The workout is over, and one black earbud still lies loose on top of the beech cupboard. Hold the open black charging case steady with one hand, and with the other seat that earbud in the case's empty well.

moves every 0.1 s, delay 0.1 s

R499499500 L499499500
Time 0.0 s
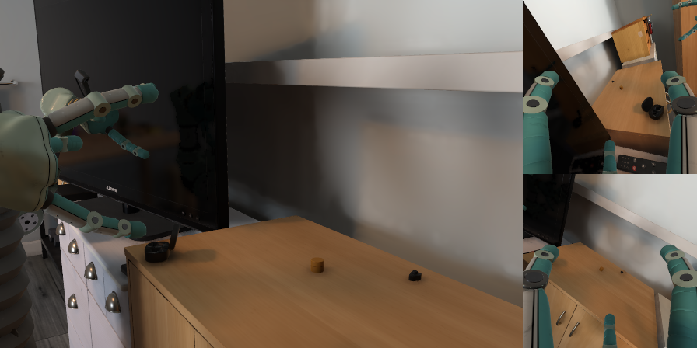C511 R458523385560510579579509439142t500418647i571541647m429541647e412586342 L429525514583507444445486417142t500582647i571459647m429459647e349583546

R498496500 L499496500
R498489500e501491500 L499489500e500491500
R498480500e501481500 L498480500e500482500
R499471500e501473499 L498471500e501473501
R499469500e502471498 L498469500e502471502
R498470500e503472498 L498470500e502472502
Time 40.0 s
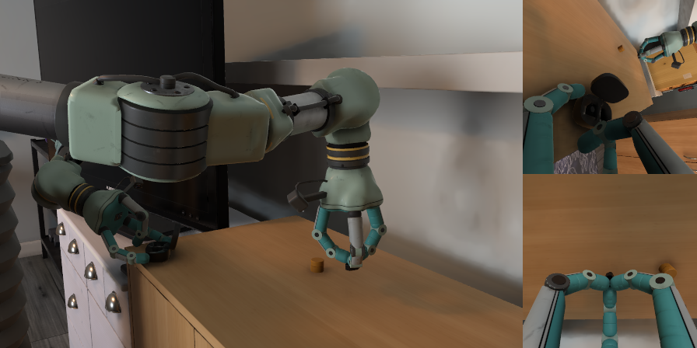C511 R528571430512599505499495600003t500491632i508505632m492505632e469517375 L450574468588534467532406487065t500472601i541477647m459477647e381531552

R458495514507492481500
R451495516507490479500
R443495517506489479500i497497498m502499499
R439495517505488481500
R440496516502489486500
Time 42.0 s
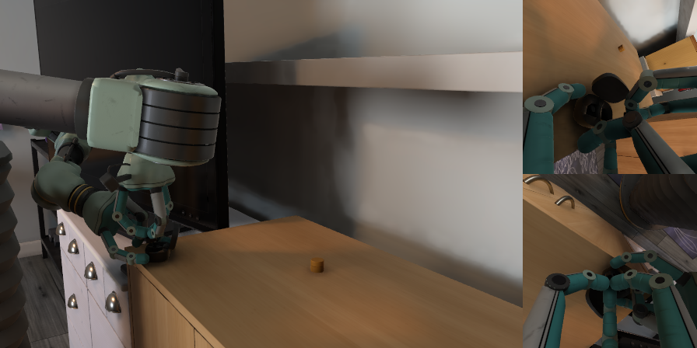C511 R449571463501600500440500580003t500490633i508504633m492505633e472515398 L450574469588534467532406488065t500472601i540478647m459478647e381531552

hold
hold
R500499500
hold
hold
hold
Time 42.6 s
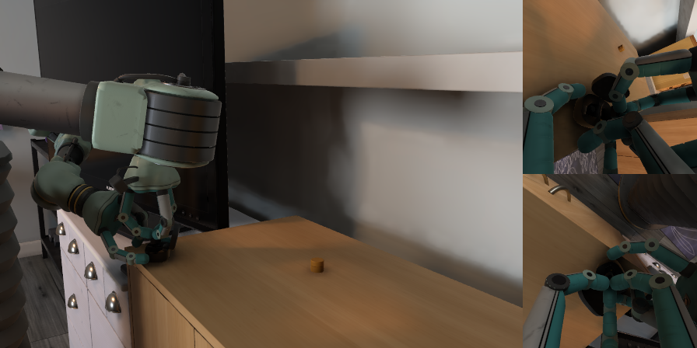C511 R449573466500600500439500580003t500490633i508504633m492505633e471515399 L449574469588534467532406487065t500472601i540478647m459478647e381531552

hold
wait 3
R499500500500503500500
R499502500500507500500
R498504500500508500500i497499498
R498505500
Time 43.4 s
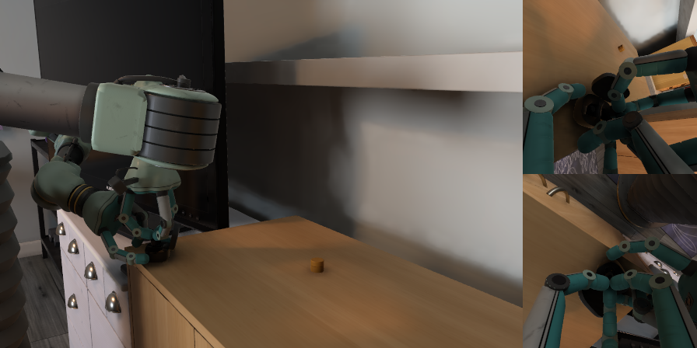C511 R449573466500600500445500583003t500490633i508504633m492505633e471517399 L449574469588534467532406487065t500472601i540478647m459478647e381531552

R498505500
R499505500
R499504500
R499503500
R499503499
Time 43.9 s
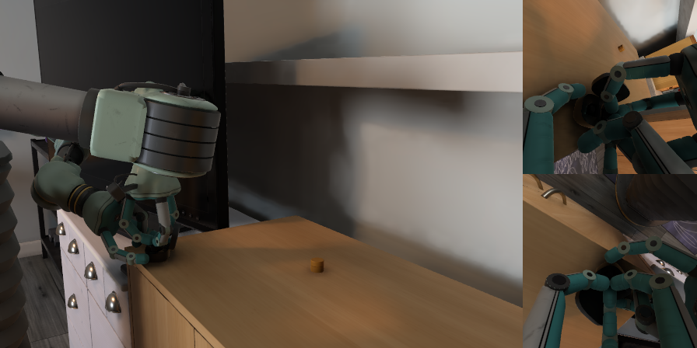C511 R449576466500600500446500584003t500491633i508505633m491505633e471518399 L450574469588534467532406487064t500472602i540478647m459478647e381531552

R499503499
R499503499
R499502500
R499502500
R499503500
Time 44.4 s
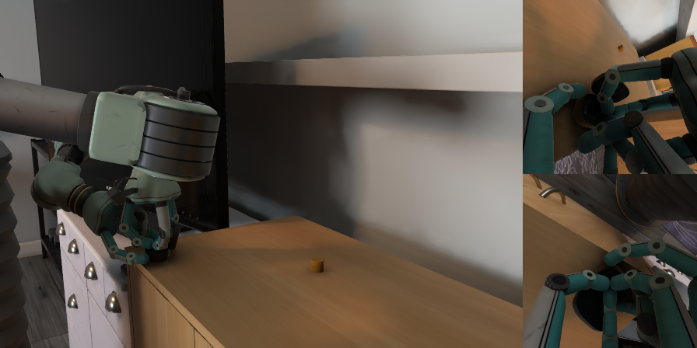C511 R449578466500600500446500584003t500491633i508505633m492505633e471519399 L450574469588534467532406487064t500472601i541478647m459478647e381531552

hold
hold
hold
Rt500502499i498499499
Rt500501500i499500500m501500500
Rt500499500i501500500m499500500
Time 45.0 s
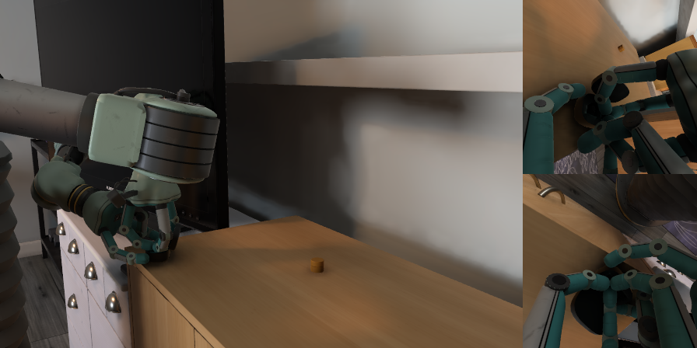C511 R449578466500600500446500584003t500491633i508505633m492505633e471520399 L450574469588534467532406487064t500472601i541478647m459478647e381531552

Rt500497500i502501500m498501500
Rt500496500i503502500m497502500
hold
Rt500499500m497501500
hold
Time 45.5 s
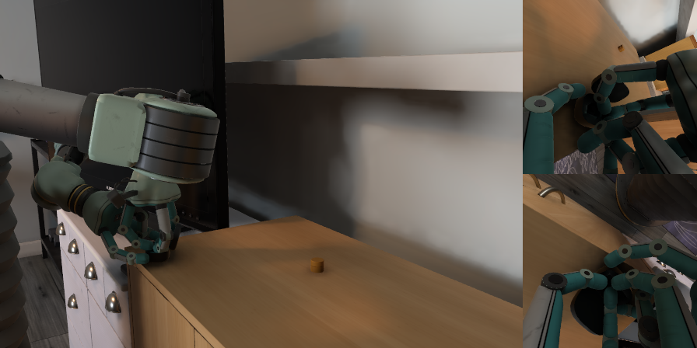C511 R449578466500600500446500584010t500487633i510506632m490507633e471520399 L450574469588534467532406487064t500472601i541478647m459478647e381531552

Ri502501500
Ri502501501
Rm498500501
R499497500
R499494500
R499489500m498499500
R499485500
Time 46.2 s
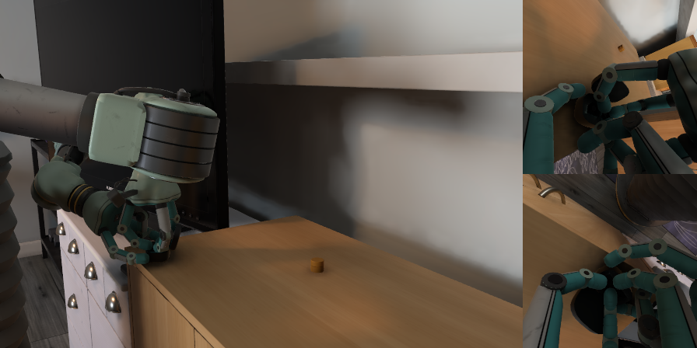C511 R449577466500600500446500584012t500487633i512507633m488507633e471519399 L450574469588534467532406487064t500472601i541478647m460478647e381531552

R499480500i499500500
R499477499m501500500
R499477499
R498481499
R499487500
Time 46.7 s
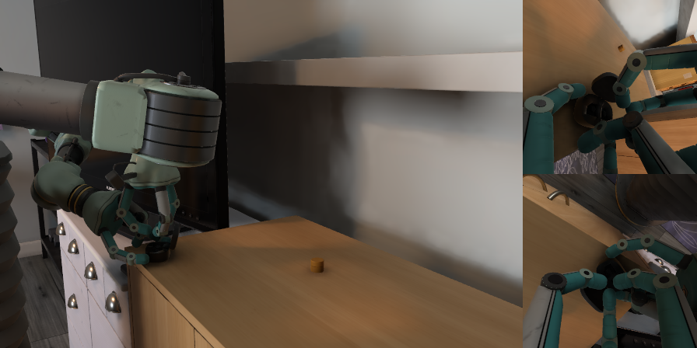C511 R449569466500600500446500584011t500487633i511507633m488507633e472514399 L449574469588534467532406487064t500472602i541478647m460477647e381531552

hold
R499498500
hold
hold
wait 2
R500499500
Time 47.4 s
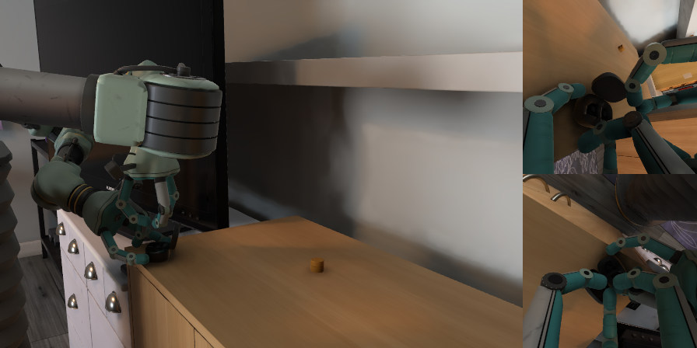C511 R449567466500600500446500584011t500487633i511507633m488507633e472513399 L449574469588534467532406487064t500472602i541478647m460477647e381531552

hold
hold
R499499499
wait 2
Lt500500501i502499500m498499500
Lt500501500i506497500m494497500
Lt500500499i506496500m494496500
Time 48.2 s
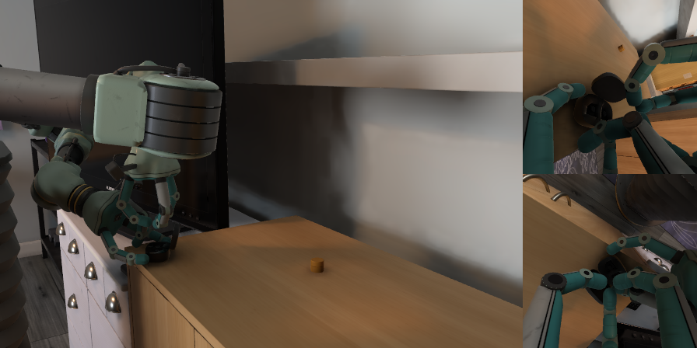C511 R449567465500600500446500584011t500487633i511507633m488507633e472513399 L449574469588534467532406487067t500472602i543477647m458476647e381531552

Lt500499500i504497500m496497500
Lt500500501i500499500m500499500
Lt500500501i498500500m502501500
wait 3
Lt500500499
hold
Lt500500501
Lt500500501
hold
R499497500t500496500i504502500m497502500 L498498500
R499491500t500488500i511506500m490506500 L493496502t500500499
R498483499501500499500t500481501i518510502m483510502 L486494506
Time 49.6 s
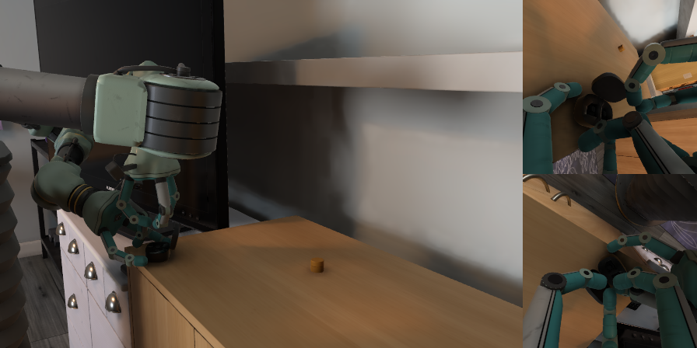C511 R450567465500600500446500584015t500484633i513508633m487508633e472512399 L449574469588534467532406487071t500472603i544475647m456475647e381531552

R496473496502500498500t500481506i518510506m483510506 L477492510
R494465492504500496500t500488505m488507506 L470490513t500500501
R492461487506500494500t500495503 L466486515t500500501
R490463482508500492500i502501501 L466483515
R489469481509500491500 L471482513
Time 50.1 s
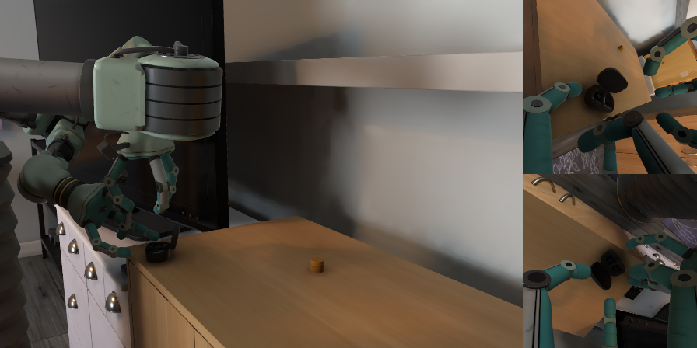C511 R448554463506600506446498584058t500464638i532519639m468519639e473504395 L438570474588534467532406487071t500472603i544475647m456475647e372530560

R489475481509500491500 L476484510t500500499
R491482484508500492500 L482487507
R493487488506500494500t500499501 L487490505
R496493492504500497500 L492494503t500500501
Lt500500501
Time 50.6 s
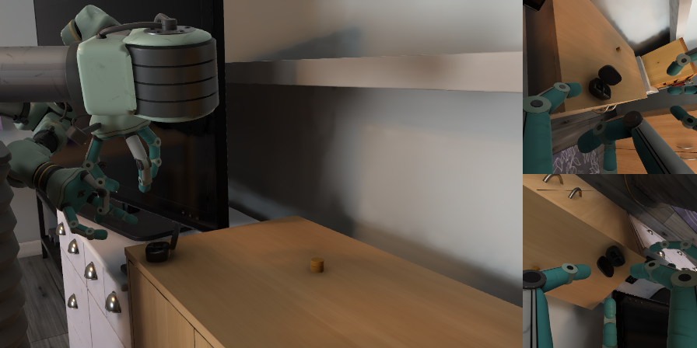C511 R445545456518597518445494584059t500463639i533519639m468519639e473500388 L429564478588534467532406487071t500472602i544475647m456475647e366528564

hold
R499499500
Lt500500499
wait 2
Lt500500501
Lt500500501
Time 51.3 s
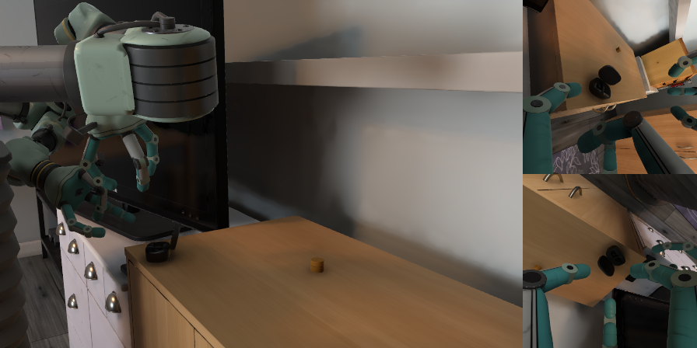C511 R444545455518597519445494583059t500463639i533519639m468519639e473501388 L429564478588534467532406487071t500471602i544475647m456475647e365528564

L500499499
hold
Lt500500499
hold
hold
Lt500500501
Lt500500501
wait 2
Lt500500499
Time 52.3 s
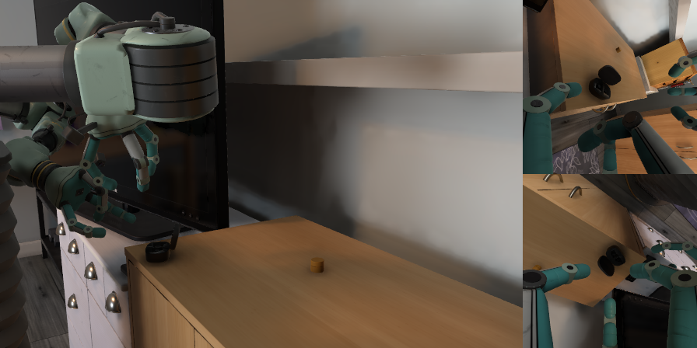C511 R444545455518597519445494583059t500463639i533519639m468519639e473501388 L429564478588534467532406487071t500471602i544475647m456475647e366528564

hold
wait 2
Lt500500501
hold
hold
Lt500500499
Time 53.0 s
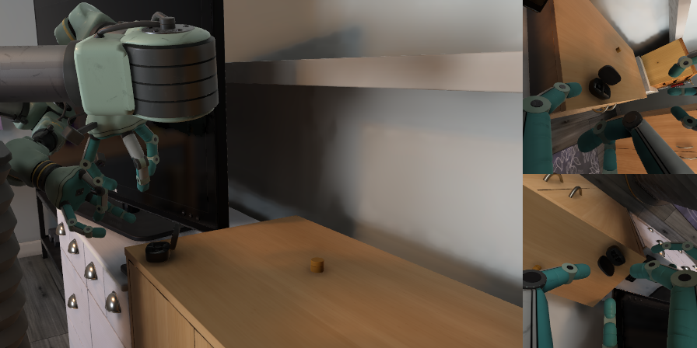C511 R444545455518597519445494583059t500463639i533519639m468519639e473501388 L429564478588534467532406487071t500471603i544475647m456475647e366528564

hold
hold
Lt500500501
hold
hold
hold
Lt500500499
hold
hold
hold
Lt500500501
hold
hold
Lt500500499
hold
hold
Lt500500501
hold
hold
hold
Lt500500499
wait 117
done
